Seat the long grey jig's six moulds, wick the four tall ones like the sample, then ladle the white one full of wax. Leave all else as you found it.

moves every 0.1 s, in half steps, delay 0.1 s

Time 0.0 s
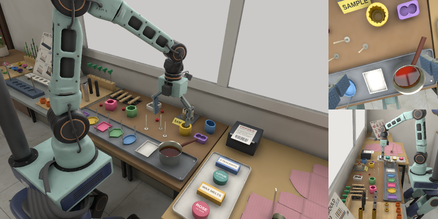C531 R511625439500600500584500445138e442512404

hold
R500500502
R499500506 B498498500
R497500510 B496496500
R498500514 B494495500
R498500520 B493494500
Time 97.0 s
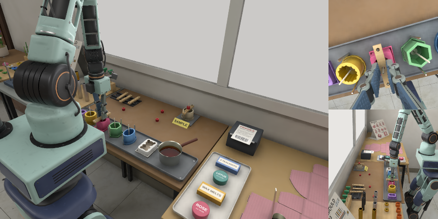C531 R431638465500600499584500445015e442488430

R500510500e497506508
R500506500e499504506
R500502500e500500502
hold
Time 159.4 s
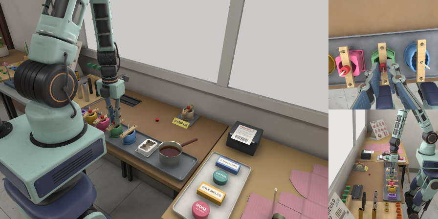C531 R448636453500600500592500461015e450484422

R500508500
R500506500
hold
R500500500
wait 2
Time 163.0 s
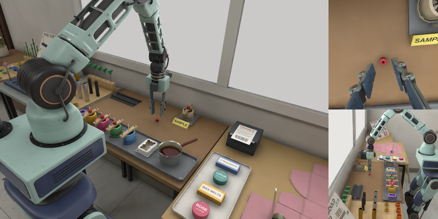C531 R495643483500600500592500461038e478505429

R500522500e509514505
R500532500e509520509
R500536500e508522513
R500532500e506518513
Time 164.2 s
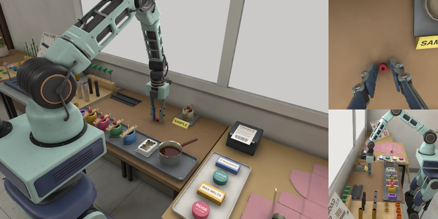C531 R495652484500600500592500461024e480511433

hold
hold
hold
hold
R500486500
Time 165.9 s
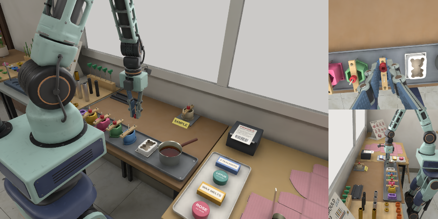C531 R470625448500600501592500461015e459478405

R483498476e490492487
R493500489
R498500496
hold
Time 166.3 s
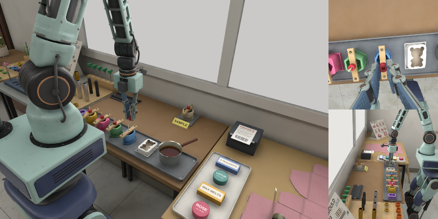C531 R468625445500600500592500461015e458477403

hold
R496504496
R491508491
R491512489
R493512491
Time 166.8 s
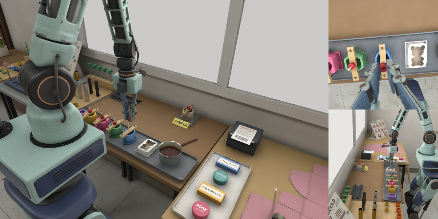C531 R467625444500600500592500461015e458477404

R495510495
R498508498
hold
hold
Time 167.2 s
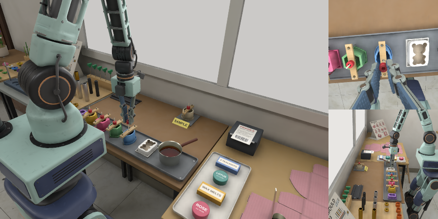C531 R466628442500600500592500461015e458478405

hold
hold
R500504500
R502508498
R502510498
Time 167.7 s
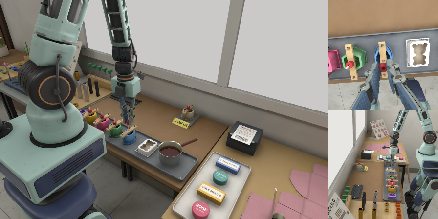C531 R466629442500600500592500461015e458478406

R500510500
R498510500
R500510500
R500510500
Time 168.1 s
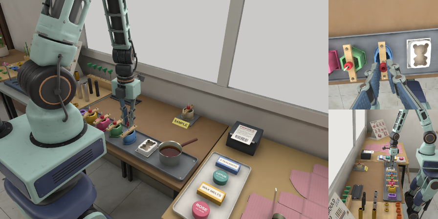C531 R466630442500600500592500461015e459479408

R500512500
R500512500
R500512500
R500512500
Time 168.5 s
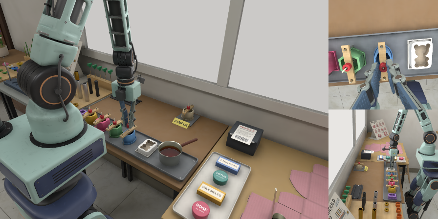C531 R466632442500600500592500461015e460480410

R500512500
R500512500
R500512500
R500514500
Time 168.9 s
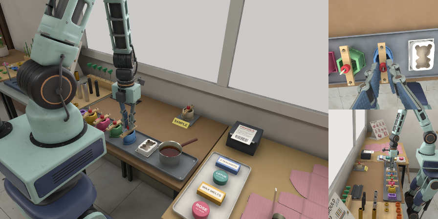C531 R466635442500600500592500461015e461482413

R502512500
R502512500
R500510500
hold
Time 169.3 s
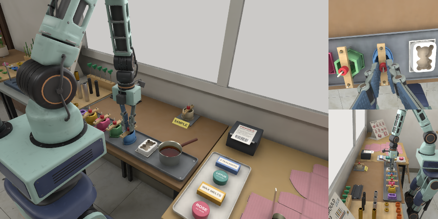C531 R466637442500600500592500461015e461483414

R500504502
hold
hold
R500500500
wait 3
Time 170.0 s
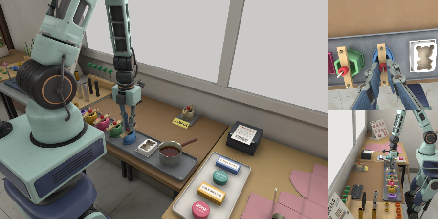C531 R466637442500600500592500461015e461483415

R500500500500500500514
hold
hold
hold
hold
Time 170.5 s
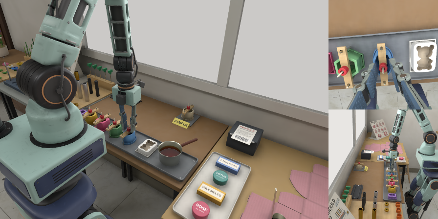C531 R466637442500600500592500461030e461483415

hold
R500496500
R500486500
R502468500
R504444498
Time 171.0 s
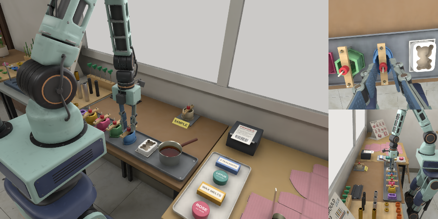C531 R466636442500600500592500461029e461482413

R513426490500502498531
R530426480498504498500
R547434472498508498500
R566448464498510498500
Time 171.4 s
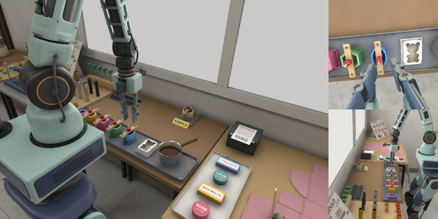C531 R471620439501600500591499459042e453473395

R578462457498510496500
R585474452498510496500
R589480447497512494500
R589484449497512494500
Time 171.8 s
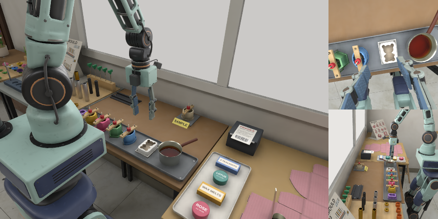C531 R486612431503600499588496453060e452472389

R589484449495512495500
R589484449495512495500
R591484447495512495500
R589484449495512495500
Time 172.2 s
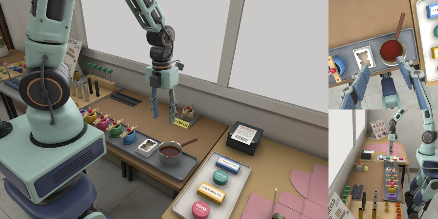C531 R505609420506600496583493445060e456472386

R591482449495512495500
R589484449495512495500
R587484450495512495500
R589484449495512493500e537514486
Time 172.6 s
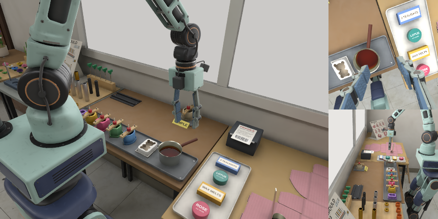C531 R525605409509599492578489438060e462475385

R585484452495512495500e537514486
R574486457498510496500
R559488469498508496500
R540492477498506496500
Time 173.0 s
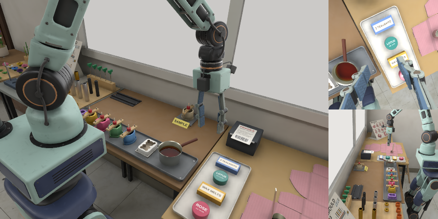C531 R543602399511599489572485432060e470478382

R521496488
R509498495
hold
hold
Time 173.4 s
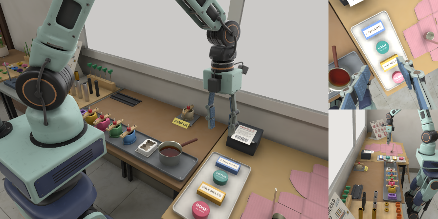C531 R549601396512599488570483431060e473479382

hold
R504490496500498500500
R510482485500496500480
R526488463500488502500
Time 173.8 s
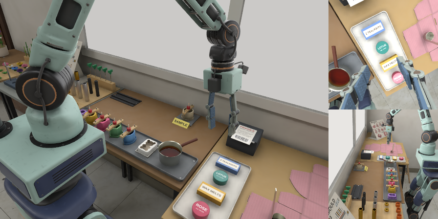C531 R549600395512599488570483431060e473479382

R543504441498480502500
R554520427498476502500
R556528425498474502500
R556532425500474500500
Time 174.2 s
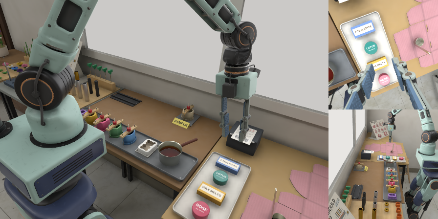C531 R559601382512599489581484443040e480483375

R556534425500474498500
R556536425500476498500
R556536425502476500500
R549530436502478498500
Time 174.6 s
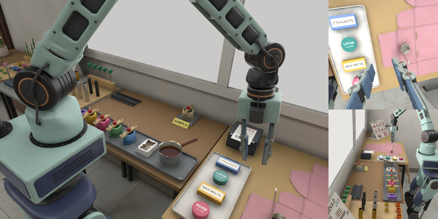C531 R570608368513599491589484457040e488489368

R540524445502480498500
R528516463502486498500
R518510478500492498500
R507504491
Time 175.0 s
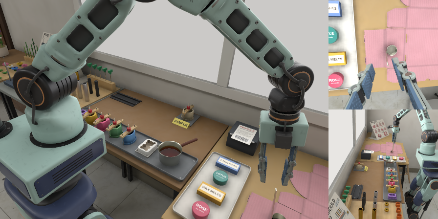C531 R579613356514599495594485470040e494497358

hold
hold
hold
R502510498500500500489
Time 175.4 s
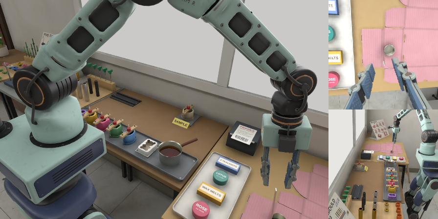C531 R580614355515599495594484471040e495498358

R505524495500498500500
R507540495
R510550497
R508548499
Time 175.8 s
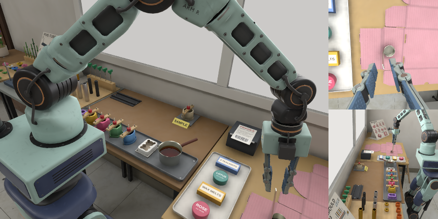C531 R581620354515599495595484472029e497500357

R506538499
R504526500
R502516500
R502506500
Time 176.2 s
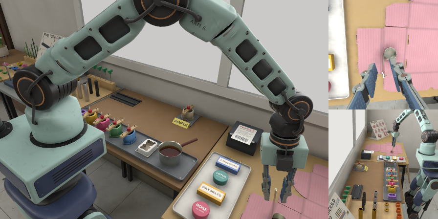C531 R582628354515599495595484472029e501505357

hold
R500500500500500500471
hold
hold
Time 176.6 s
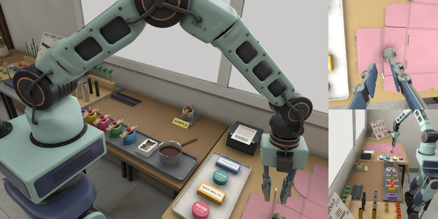C531 R583628353515599495595484472026e501506357

hold
hold
hold
hold
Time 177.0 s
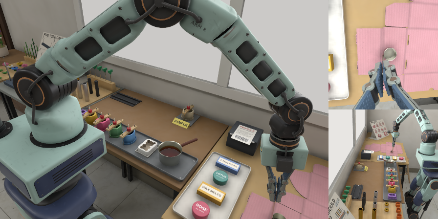C531 R582628353515599495595484472002e501506357

hold
R500486500
R500468500
R498438502
R493420507e465460496
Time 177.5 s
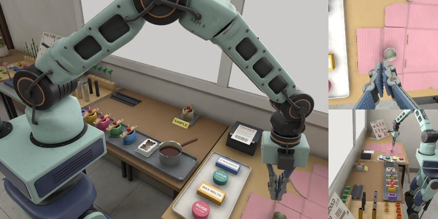C531 R582625353515599495595484472002e500504357

R472422521502500502500e458452503
R452438536502502504500e456450517
R436464554501504506500e457454527
R425486565501504508500
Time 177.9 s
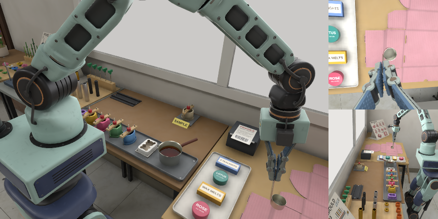C531 R577609358515599496595485472002e491494358

R421498566503504508500
R421498566503504508500
R419498566503504508500
R419498568503502508500
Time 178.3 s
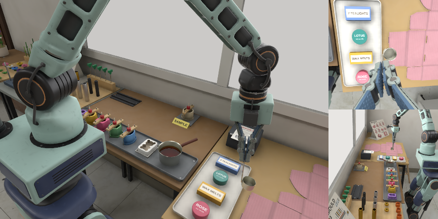C531 R560607372510599497594489469002e482485365

R421498568503502508500
R421496566503504508500
R419498566503504508500
R419498568503504508500
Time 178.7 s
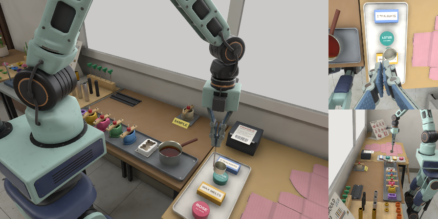C531 R540606388505600498594495466002e471478373

R419498568503504508500
R419498568503504508500
R419498566503504508500
R421498566503502508500
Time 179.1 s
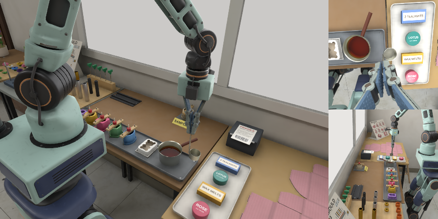C531 R522606403500600500593500463002e462474378

R432502556503502506500
R443506547503502506500
R464510532
R482514516502502502500
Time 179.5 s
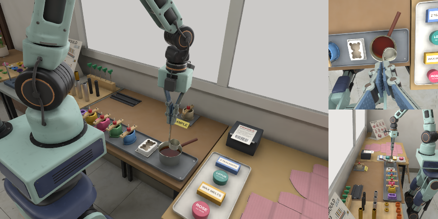C531 R508606413497600501592504462002e459473380

R493510505
R498504500
hold
hold
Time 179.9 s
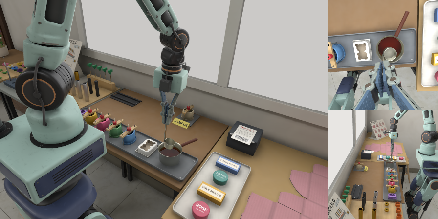C531 R506608416496600502592505461002e459473381

hold
R498512502500500496500
R495528505497500492500
R491546505494500487500
R489560507492500483500
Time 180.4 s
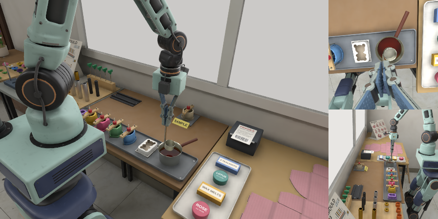C531 R505611416498600501592502461002e460474382

R489558507492498485500
R491546507494498487500
R495530505497500490500
R496518502499500494500
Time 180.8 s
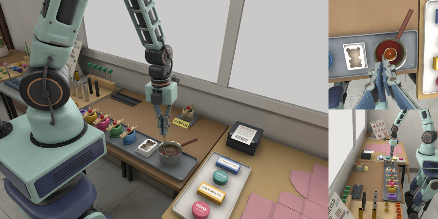C531 R503623418510599496592490462002e464476391

R500508502
hold
hold
hold
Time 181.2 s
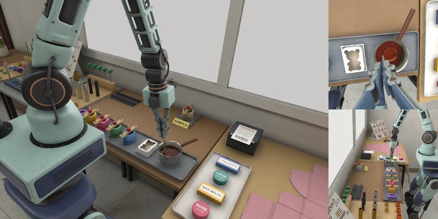C531 R503626418512599496592487462002e465477394

R500496500
R502492500500500502500
R504484498500500504500
R506478497503500506500
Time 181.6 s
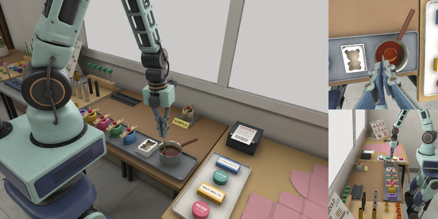C531 R503625418512599496592488462002e465477393

R506472497503500508500
R502472498503500506500
R498472500500500500500
R494470503497500492500
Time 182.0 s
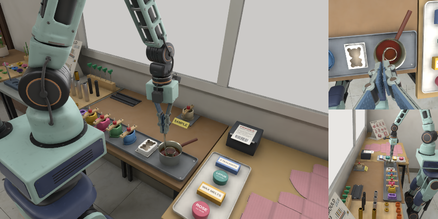C531 R504619417507600498592493462002e463475387

R493472505495500491500
R492474503495500491500
R494480503
R496486502500500496500
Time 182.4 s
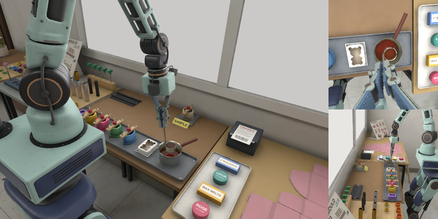C531 R502613418513599495591486462002e454472387

hold
R500498500
hold
hold
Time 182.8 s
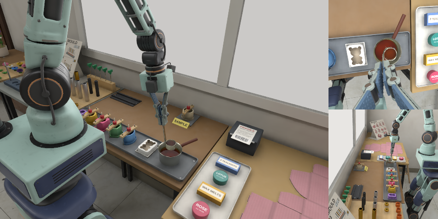C531 R502611418515599495591484462002e452472386

hold
hold
hold
R494500503
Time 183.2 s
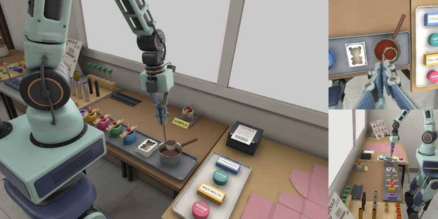C531 R502611418515599495591484462002e452472386

R489500507
R483500512
R478500517
R472500519
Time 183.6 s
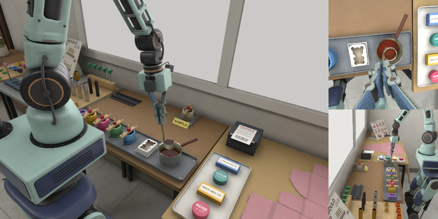C531 R500611420515599495591484462002e451472387

R469500524
R467500524
R467500524
R467500524
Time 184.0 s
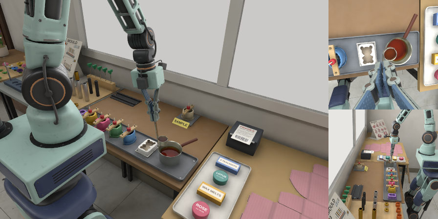C531 R493611424515599494591484462002e449471388

R467500524500500500500
R465500524
R467500524
R467502526
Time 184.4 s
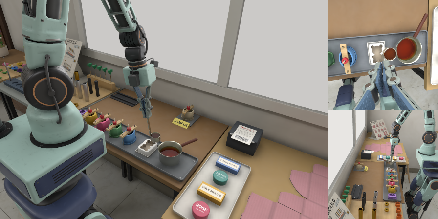C531 R486611429515599494591484462002e447471390

R469506524
R472516521502500504500
R478526517503500506500e526508519
R489530511503500506500e533510520
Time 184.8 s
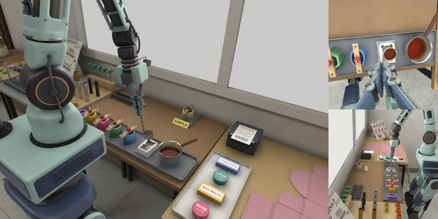C531 R479613435515599495591485462002e447472392

R499530506503500506500e530510519
R502522500502500504500e521508512
R502512498e513504505
R504504498502500504500
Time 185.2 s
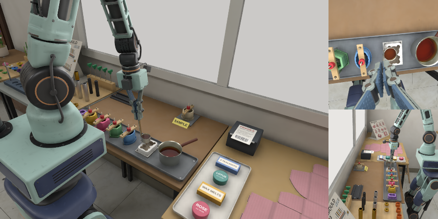C531 R477619436511599496592489462002e453474396

R508498497503500508500
R513494494506500515500
R519492492509500521500
R523492489511500523500
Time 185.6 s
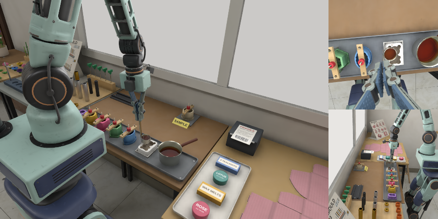C531 R479619435504600499592495461002e457474394

R523494489511500525500
R523496489511500525500
R525496489511500525500
R525498489511500527500
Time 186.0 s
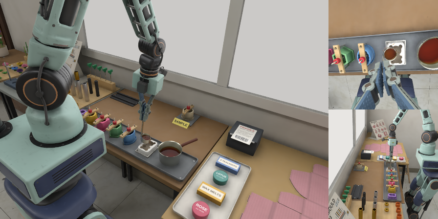C531 R484618433486599507591515461002e467476385

R525500489511500527500
R525502489511500525500
R525502489511500525500
R525504489511500525500
